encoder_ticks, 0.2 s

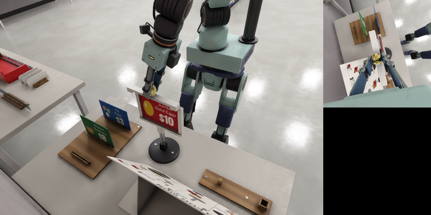R joints -39 25 -36 97 -6 61 99, 521 -1 1103, 5 -33 -94, -100 1 -5, 32. Torso joints 405. Base. Camera 931 354 1513, -58 -46 -68, -55 83 -8
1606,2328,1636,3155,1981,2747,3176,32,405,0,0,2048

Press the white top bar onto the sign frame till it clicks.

1605,2327,1636,3155,1980,2747,3176,0,405,0,0,2048
